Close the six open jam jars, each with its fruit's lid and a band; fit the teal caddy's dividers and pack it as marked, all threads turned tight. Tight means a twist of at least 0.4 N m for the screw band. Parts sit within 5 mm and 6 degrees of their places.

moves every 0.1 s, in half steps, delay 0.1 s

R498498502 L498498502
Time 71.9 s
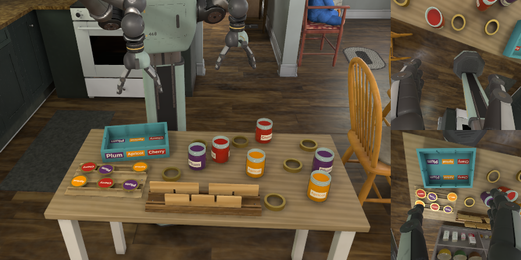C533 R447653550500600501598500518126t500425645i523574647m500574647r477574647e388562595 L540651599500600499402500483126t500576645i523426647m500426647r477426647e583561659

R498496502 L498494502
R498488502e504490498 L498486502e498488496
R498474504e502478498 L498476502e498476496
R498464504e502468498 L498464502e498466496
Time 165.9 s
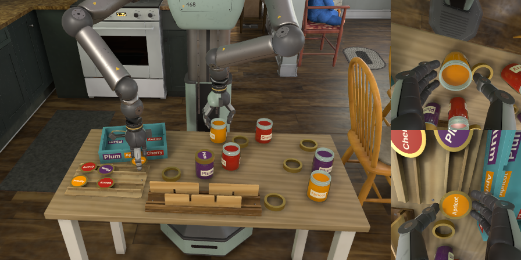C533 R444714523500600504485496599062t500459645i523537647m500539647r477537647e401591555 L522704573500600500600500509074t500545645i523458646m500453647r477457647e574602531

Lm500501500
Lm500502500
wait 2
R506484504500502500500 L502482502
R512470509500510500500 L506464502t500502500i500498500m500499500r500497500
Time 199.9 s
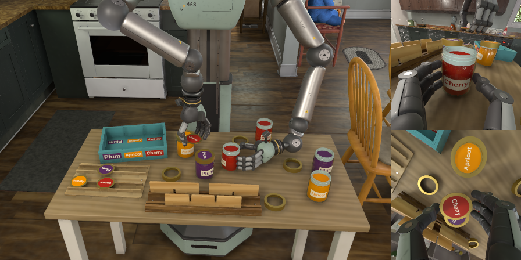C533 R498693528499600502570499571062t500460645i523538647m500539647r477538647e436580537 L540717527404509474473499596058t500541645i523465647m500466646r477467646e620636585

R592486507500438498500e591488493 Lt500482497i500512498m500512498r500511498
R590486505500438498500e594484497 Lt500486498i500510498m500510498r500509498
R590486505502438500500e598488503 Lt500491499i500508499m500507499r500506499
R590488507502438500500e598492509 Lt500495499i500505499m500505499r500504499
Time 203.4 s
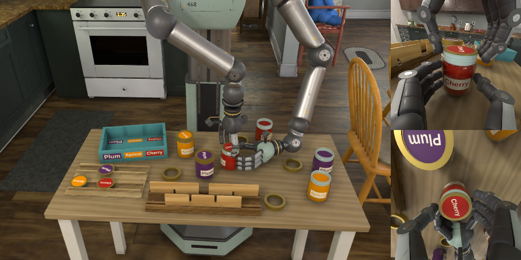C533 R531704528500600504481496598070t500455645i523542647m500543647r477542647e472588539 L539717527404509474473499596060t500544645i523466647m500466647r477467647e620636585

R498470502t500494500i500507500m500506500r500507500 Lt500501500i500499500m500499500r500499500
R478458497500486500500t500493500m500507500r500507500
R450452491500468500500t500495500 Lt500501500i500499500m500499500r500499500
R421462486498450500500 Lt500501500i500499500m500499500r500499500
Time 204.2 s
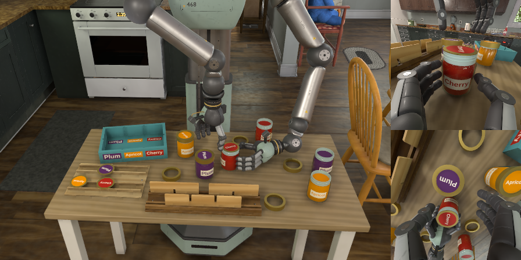C533 R510694524499600502438497578084t500449645i523549647m500550646r477550647e455573535 L539717527404509474473499596066t500547645i523462647m500463647r477464647e620636585

R395500480500430502500e418496503 L490498501t500506500i500490500
R397510478500430500500e413516509 L480496501
R403526481500434500500e417532515 L474496501t500495500i500501500m500499500r500500499
R421550484500446502500e439560517 L476498501t500491500i500505500m500504500r500504500
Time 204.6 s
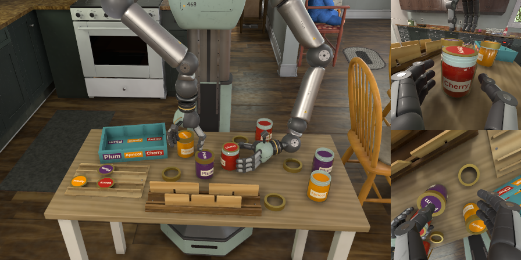C533 R488695519497600501407497536084t500449645i523549647m500550646r477550647e437571536 L537716527404509474473499596087t500555645i523450647m500450647r477450647e620637585

R443572489500460502500e459582518 L480500501t500488500i500509500m500508500r500508500
R468570494500476502500e483576515 L490500499t500488500i500510500m500510500r500510500
R488552499e497554510 L496498502t500492500i500511500m500511500r500511500
R498526502e502530506 Lt500495500i500512500m500511500r500512500
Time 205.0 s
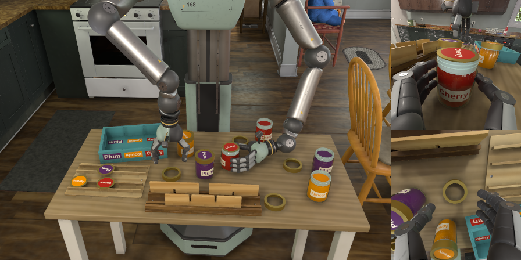C533 R474708516496600501400496506084t500449645i523550647m500550646r477550647e427585540 L533717527404509474473499596071t500545645i523457647m500456647r477456647e618638584

R500508502 Lt500504500i500501500m500500499r500501500
Lt500487499i500505499m500505499r500506499
Lt500471494i500511498m500511498r500512498
Lt500463490i500517497m500517497r500517497
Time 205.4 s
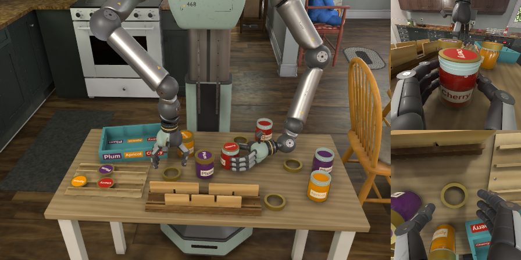C533 R474712516496600500400496505084t500449645i523550647m500550646r477550647e427589541 L533717527404509474473500596067t500546645i523462647m500461647r477460647e618637584

Lt500465491r500518497
Lt500463489i500523496m500522496r500523496
hold
hold
R500508502
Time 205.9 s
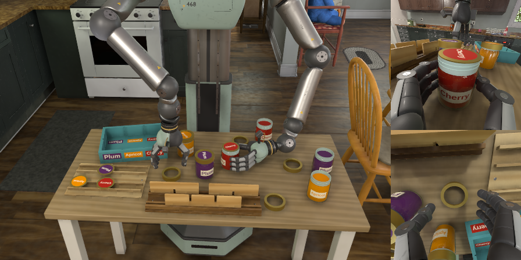C533 R474712516496600500400496505084t500449645i523550647m500550646r477550647e427589541 L533717527404509474473500596063t500542645i523462647m500461647r477461647e618637584

R502520500
R502536500
R502548500t500503500m500499500r500499500
R500544502t500507500i500496500m500495500r500496500e514540509
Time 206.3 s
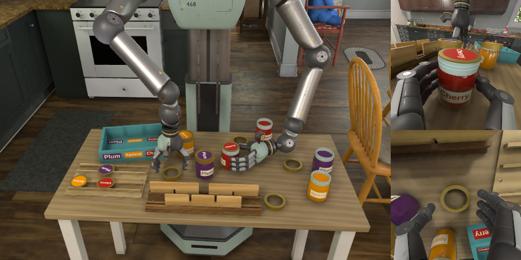C533 R474718516496600500400496505084t500449645i523550647m500550646r477550647e429592541 L533717527404509474473500596063t500542645i523462647m500461647r477461647e618637584

R500530502t500510500i500493500m500492500r500493500
R498514502t500510500i500490500m500490500r500490500
R498504502i500489500m500489500r500489500
Rt500495500i500488500m500498500r500488500
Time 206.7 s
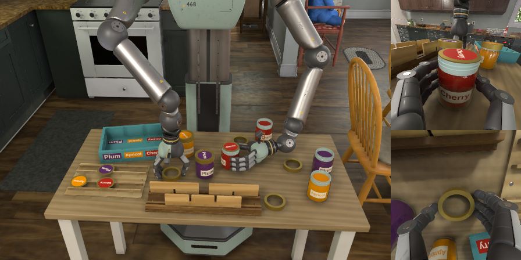C533 R475724515496600500400496505068t500457645i523542647m500543646r477542647e432598542 L533717527404509473473500596063t500542645i523462647m500461647r477461647e618637584

Rt500493500i500488500m500501500r500488500
R498494502t500510499i500498500m500495500r500498500
R498488502t500529495i500495499m500487499r500496499
R500476502t500542488i500490497m500480497r500490497
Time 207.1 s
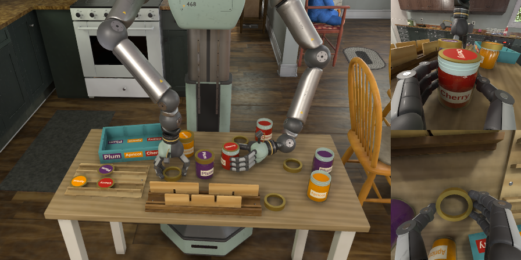C533 R475723516496600500400496505068t500456645i523534647m500541647r477534647e431598542 L533717527404509474473499596063t500542645i523462647m500461647r477461647e618637584

R500468502i500484496m500480497r500485497
R500468502t500538488i500479495m500474496r500480496
R500476502t500536489i500478495
R498486502
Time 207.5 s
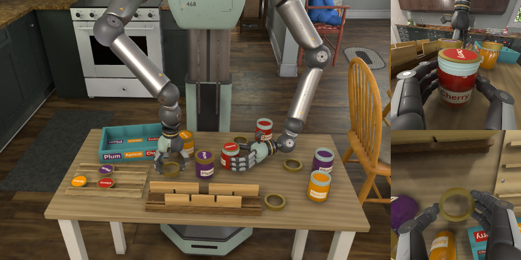C533 R475717516496600500400496505064t500461644i523536647m500543647r477536647e429594542 L533717527404509474473500596063t500542645i523462647m500461647r477461647e618637584

hold
hold
R500484502
R502466504500498500500
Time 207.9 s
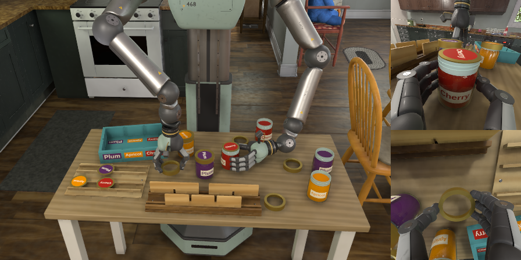C533 R475716516496600500400496505064t500461644i523536647m500543647r477536647e429593542 L533717527404509474473500596063t500542645i523462647m500461647r477461647e618637584

R510442505500492500500
R520422509500486500500
R539420514500474500500
R559430519500462500500
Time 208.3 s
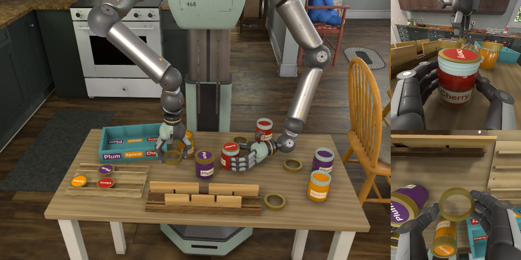C533 R478702516496600500400496497064t500461644i523536647m500543647r477536647e427586540 L533717527404509474473500596063t500542645i523462647m500461647r477461647e618637584

R577452524502452500500
R589470527502444500500
R591488529500442500500
R591500529500442500500
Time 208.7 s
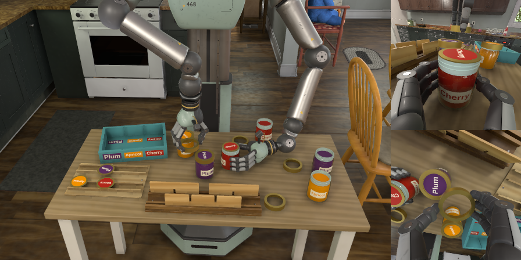C533 R496693521497600499408497460064t500461644i523536647m500543647r477536647e437578537 L533717527404509474473499596063t500542645i523462647m500461647r477461647e618637584

R589504529500444500500
R591504529500444500500
R585506527500444500500
R579504524498448500500
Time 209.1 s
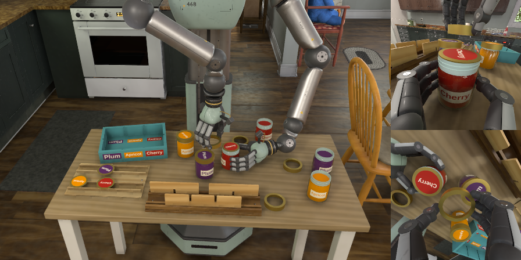C533 R516694527498600498434497425064t500461644i523536647m500543647r477536647e455578535 L533717527404509474473500596063t500542645i523462647m500461647r477461647e618637584

R561502519498462500500
R537500512500476500500
R514500507500488498500
hold
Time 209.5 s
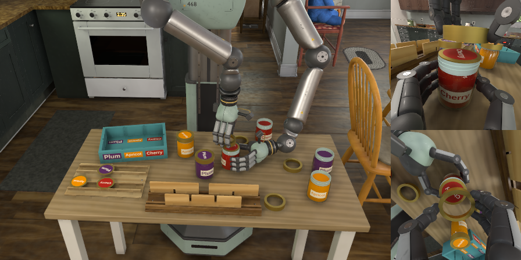C533 R528695530498600497456497410064t500461644i523536647m500543647r477536647e469578537 L533717527404509474473500596063t500542645i523462647m500461647r477461647e618637584

R496498502
R498498502500500500500
R502500502
R510506501
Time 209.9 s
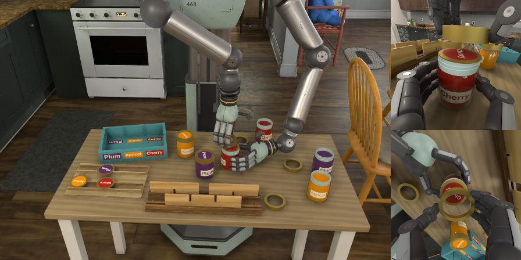C533 R528695530499600497456497410064t500461644i523536647m500543647r477536647e469578537 L533717527404509474473500596063t500542645i523462647m500461647r477461647e618637584

R516514497
R518522497
R514526499e524530507
R506522500500500500500e510532507
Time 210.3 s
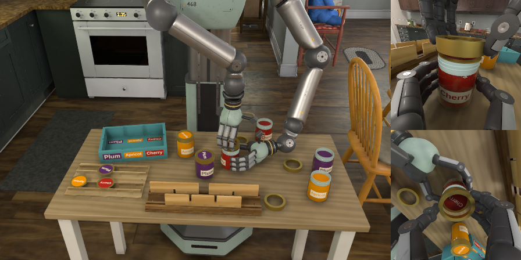C533 R531699529498600497456497410064t500461644i523536647m500543647r477536647e473581538 L533717527404509474473499596063t500542645i523462647m500461647r477461647e618637584

R502516502e504528504
R498506502e504516502
Re500508502
R498500502500500500500
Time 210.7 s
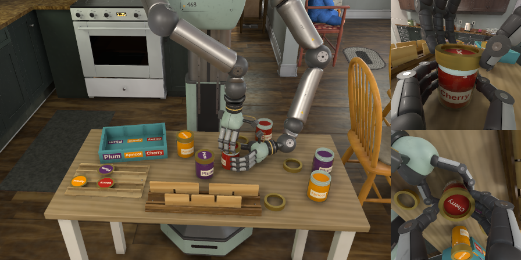C533 R532702529498600497456496410064t500461644i523535646m500542647r477536647e474586539 L533716527404509474473499596063t500542645i523462647m500461647r477461647e618637584

hold
R498500502500504500500
R498500500500524500500
R500500500502550498500
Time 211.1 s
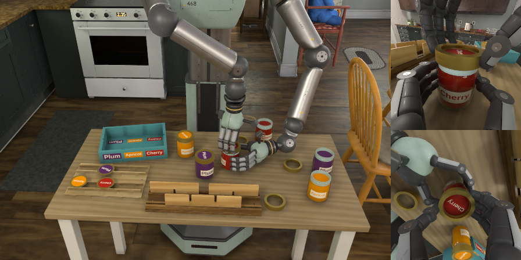C533 R532702529497600497453496412064t500461644i523535646m500542647r477536647e474586539 L533717527404509474473499596063t500542645i523462647m500461647r477461647e618637584

R498500498502578498500
R498500498500598498500
R498502498500604498500
R496502498500606498500
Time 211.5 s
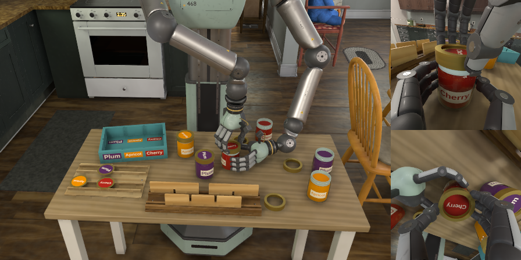C533 R532702529497600499411497454064t500461644i523535646m500542647r477536647e472591540 L533716527404509474474499596063t500542645i523462647m500461647r477461647e618637584

R496500498500608498500
R496500498500608498500
R494500500500608498500
R494500500500606498500e488522503
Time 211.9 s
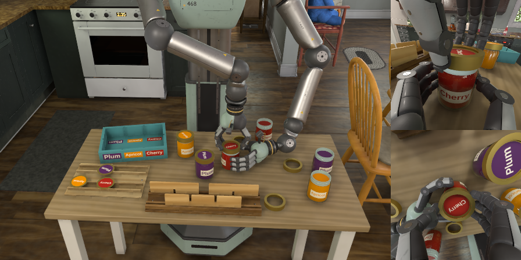C533 R532702528497600502405496532064t500461644i523535646m500542647r477536647e470599542 L533716527404509474474500596063t500542645i523462647m500461647r477461647e618637584

R494502500498606498500e488514501
R494500500498608498500e492504498
R494500502498606498500
R494500502498606498500e486506499
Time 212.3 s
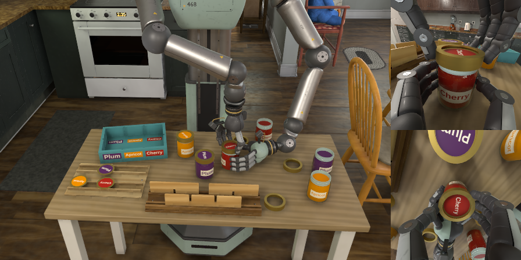C533 R531703528499600504457496590064t500461644i523535646m500542647r477536647e467602542 L533716527404509474474500596063t500542645i523462647m500461647r477461647e618637584

R494500504498608498500e486506499
R496500504498606498500e488504499 L500498502
R496500506498606498500e488510501
R496500506498606500500e490508501
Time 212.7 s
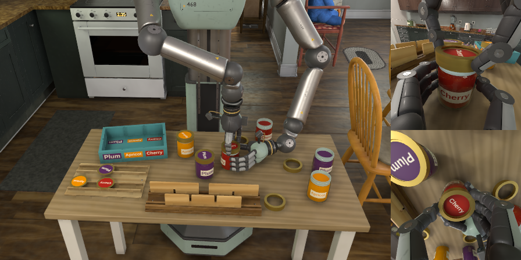C533 R531703528502600503535496594064t500461644i523535646m500542647r477536647e464603542 L533716527404509474474500596063t500542645i523462647m500461647r477461647e618637584

R498500506498608500500e492510504
R498500506498608500500e494508504
R500500506498606500500e498502502
R500500506500604500500e500506502
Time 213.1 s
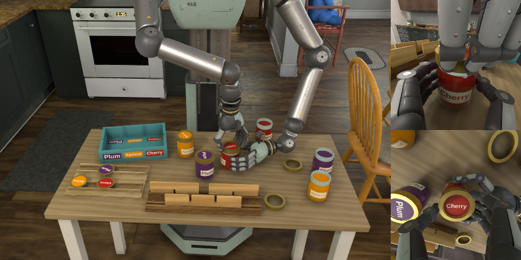C533 R531703529503600501592497540064t500461644i523535646m500542647r477536647e462605543 L533716527404508474474500596063t500542645i523462647m500461647r477461647e618637584

R500500506500606500500e502506502
R500500506500606500500e506502502
R502500504500606500500e510498501
R502500504500604500500t500528493i500485497m500480497r500485497e512498501
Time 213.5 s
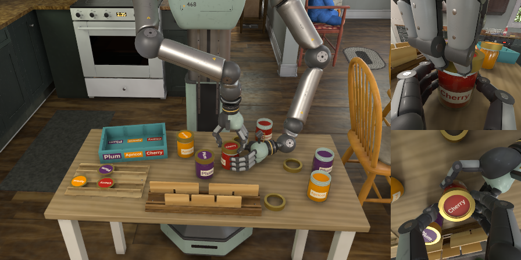C533 R531703529503600498593497462064t500461644i523535646m500542647r477536647e461606543 L533716527404508474474500596063t500542645i523463647m500462647r477461647e618637584

R502500504500588500500t500510499i500495500m500493500r500495500e514494499
R502500502500564500500t500499500i500501500m500501500r500501500e514492499
R500498502500536500500
R500496502i500501500m500501500r500501500
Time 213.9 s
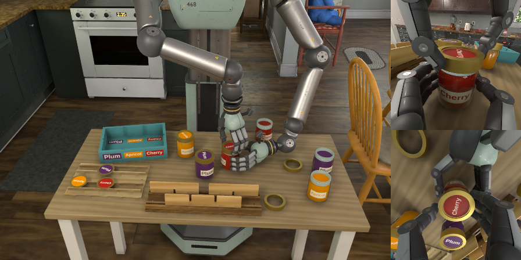C533 R532703529501600497557497418068t500458645i523536647m500543647r477537647e463605543 L533717527404509474474499596063t500542645i523462647m500462647r477461647e618637584

Rt500501500i500501500m500501500r500501500
R498496502500496500500t500498500i500503500m500503500r500503500
R498496502500476500500t500494500i500509500m500507500r500509500
R498496502500452500500t500491500i500511500m500507500r500512499
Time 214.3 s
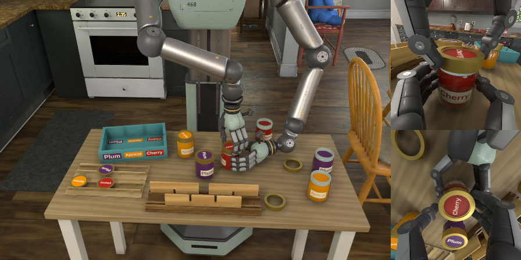C533 R532703529501600497558497418071t500457645i523538647m500546647r477539647e463605543 L533717527404509474473500596063t500542645i523462647m500462647r477461647e618637584

R496498502500426500500t500494500i500508500m500504500r500509499
R496500504500406500500m500501500r500503500e505468488
R494498502500398502500i500501500m500499500
R496498502500396502500m500498500
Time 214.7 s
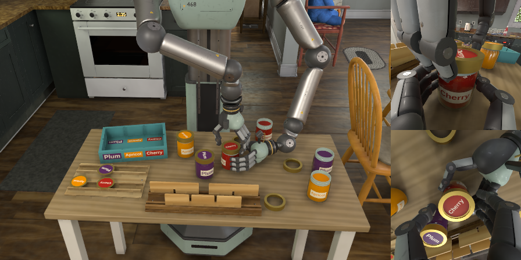C533 R531703530503600498594497465082t500451645i523547647m500551647r477549646e463600541 L533717527404509474473500596063t500542645i523462647m500462647r477461647e618637584

R498498502500398500500m500497500
R498498500500398500500
R496498500500398500500
R496498500500396500500
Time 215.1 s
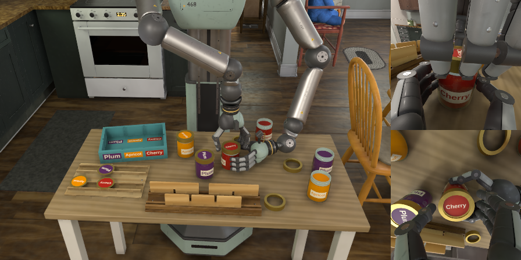C533 R531703529503600501591497541080t500451645i523547647m500548647r477548647e466593539 L533717527404509474473500596063t500542645i523462647m500462647r477461647e618637584

R498498500500396500500e516484499
R498498500500398500500e514496501
R498500500500400500500e512504503
R500498500498396500500e512504503
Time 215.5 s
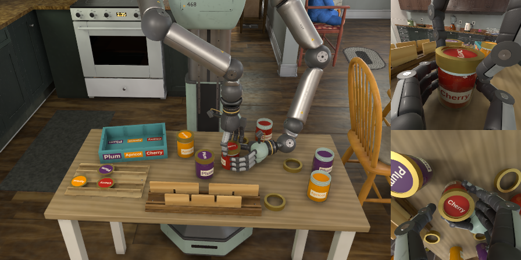C533 R531703529502600503537496593080t500451645i523548647m500548647r477548647e468589539 L533717527404509474473500596063t500542645i523462647m500462647r477461647e618637584

R500498502500396500500e514502503
R500498502500396502500e514506505
R500498500498396502500e512508505
R500500502500400500500t500501500i500498500m500498500r500499500e510508505
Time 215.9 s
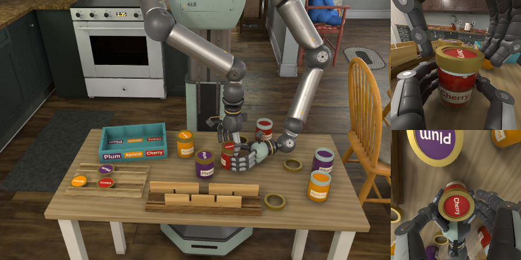C533 R531703528499600504461496592080t500451645i523548647m500548647r477548647e471590539 L533717527404509474473500596063t500542645i523462647m500462647r477461647e618638584

R500498502500416500500t500505500i500495500m500495500r500495500e510502503
R500498502500436500500t500508500i500491500m500492500r500492500e504508504
R500498502500466500500t500511500i500489500m500490500r500489500
Rt500509500i500489500m500489500r500489500
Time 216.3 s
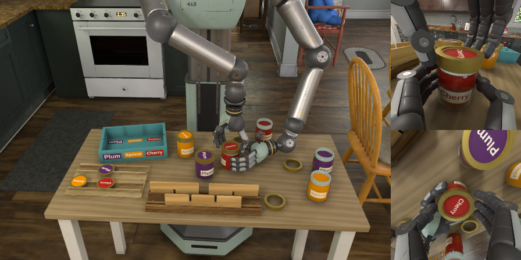C533 R532703528498600503418496557070t500455645i523542647m500543647r477543647e472591540 L533717527404509474473500596063t500542645i523462647m500462647r477461647e618637584

Rt500499500i500489500m500501500r500488500
R498498504498500500500t500506500i500498500m500496500r500499500
Rt500522497i500494499m500489499r500493499
Rt500536491i500488497m500481497r500487497
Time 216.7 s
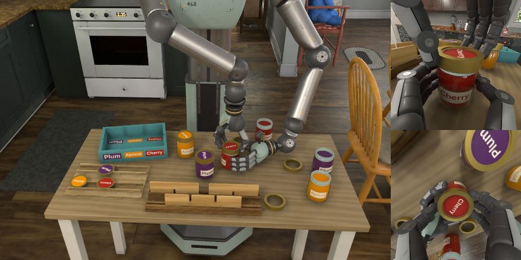C533 R531703528497600502417497555068t500456645i523534647m500542647r477536647e472591540 L533717527404509473473500596063t500542645i523462647m500462647r477461647e618637584

Rt500538488i500484496m500479496r500483496
Rt500539487i500481495m500476495r500480495
Rt500538488m500475496r500480496
hold
R498498502500512500500
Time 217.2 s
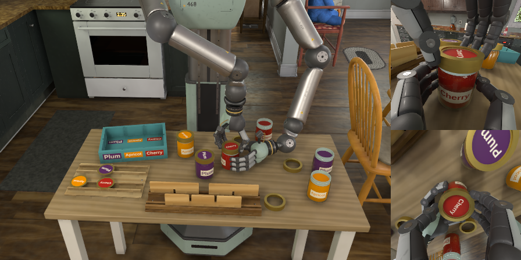C533 R532703528497600502417497555064t500460645i523534646m500542647r477536647e472591540 L533717527404509474473500596063t500542645i523462647m500462647r477461647e618637584

R498498502500534500500
R496498502500560498500
R496498502500582498500
R496498502500596498500
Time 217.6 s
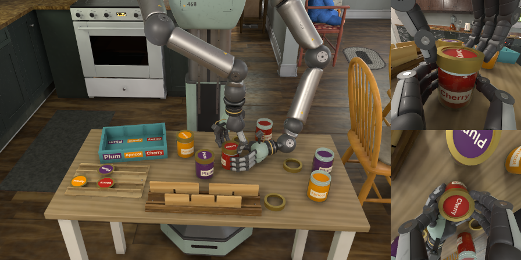C533 R531703528499600503439497579064t500460645i523534646m500542647r477536647e470594540 L533716527404509474474500596063t500542645i523462647m500462647r477461647e618637584

R496498504500600500500
R496498504500600500500
R498498504500600500500
R498498504498600498500
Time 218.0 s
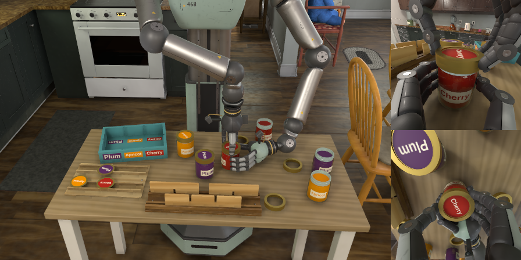C533 R531703528501600504509496600064t500460645i523534646m500542647r477536647e466601542 L533717527404509474474500596063t500542645i523462647m500462647r477461647e618637584

R498498504498600498500e488514503
R498498504500600498500
R500498504500600500500e498500500
R500498504500600500500
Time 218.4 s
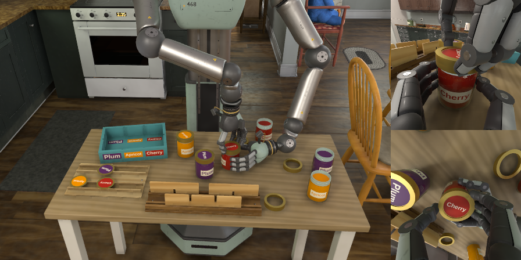C533 R531703529503600502575496566064t500460645i523534646m500542647r477536647e462606543 L533717527404509474474500596063t500542645i523462647m500462647r477461647e618637584

R500498504500600498500e498502500
R500498504500590498500 Lt500463490i500522495m500521497r500523495
R500498502498572500500e502498500
R500498502500548500500e504490496
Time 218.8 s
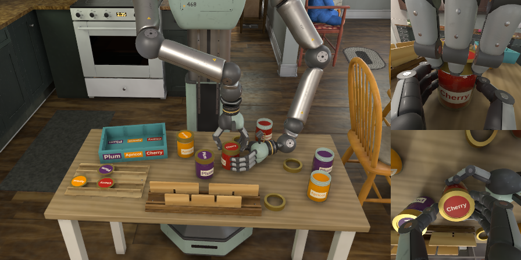C533 R531703529503600500600497504064t500460645i523534646m500542647r477536647e462607543 L533717527404509474474499597063t500542645i523462647m500461647r477461647e618637584

R500498502500522498500
hold
hold
R498498502
R498498502500502500500 Lt500481497i500512498m500511499r500512498
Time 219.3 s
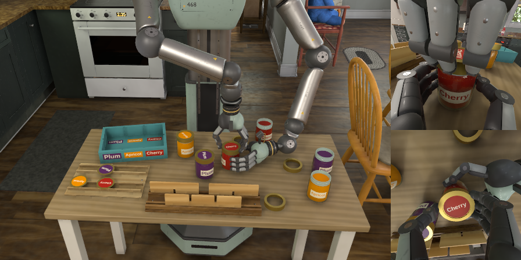C533 R531703529503600499600497491064t500460645i523534646m500542647r477536647e462605543 L533716527403509476476500597063t500542644i523462647m500461647r477460647e618637583

R498498502500498500500 Lt500501500i500501500m500501500r500501500
R498498502498496500500 Li500499500m500499500r500499500
hold
Lt500499500i500499500m500499500r500499500
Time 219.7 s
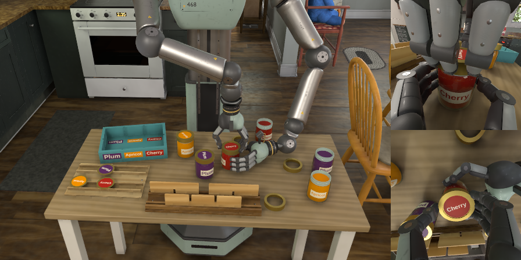C533 R531703529503600499600497494064t500460645i523534646m500542647r477536647e462605543 L533716527404509475475500597067t500545644i523461647m500460647r477459647e618637584

Lt500501500i500499500m500499500r500499500
R498494502 L504498504t500504500i500495500m500495500r500495500
R498488502 L514498507t500508500i500489499m500490499r500491499
R498476502e500480492 L528496510t500510500i500488499m500489499r500489499
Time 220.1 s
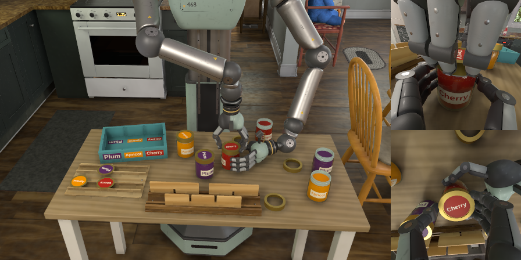C533 R531703529503600499600497494064t500460645i523534646m500542647r477536647e462605543 L534716527404508474474499596070t500545644i523459647m500458647r477457647e618637584

R500464504e501464486 L543494514i500490500m500491500r500492500
R500464504e503462486 L543494514i500495500m500495500
R498468504e501470490 L533496512
R498476502e500480494 L518496509
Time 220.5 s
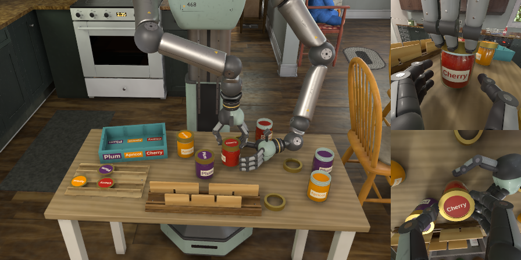C533 R531698529503600499600497493064t500460645i523534646m500542647r477536647e462599540 L542716529404509473473500596089t500554644i523447647m500447647r477447647e623635587

Re504490496
hold
L498498502
hold
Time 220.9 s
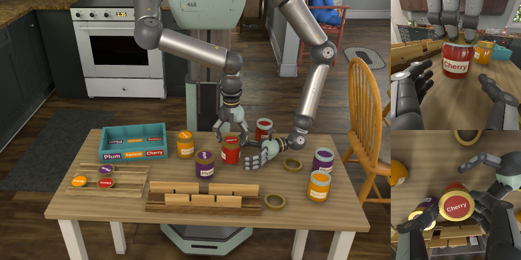C533 R531696529503600499600497493064t500460645i523534646m500542647r477536647e462597540 L544715530404509474473500596091t500555644i523446647m500446647r477446647e624635587

R498488502 L506496498498500494500t500496501i500503500m500503500r500503500
R498476502e498484496 L518492493497500486500t500494501i500501500m500501500r500501500
R490454501500504500500e495458488 L539482476492502471500t500489500i500504500m500503500r500503500
R480430501500512500500e485430481 L561472455487506453500t500499500
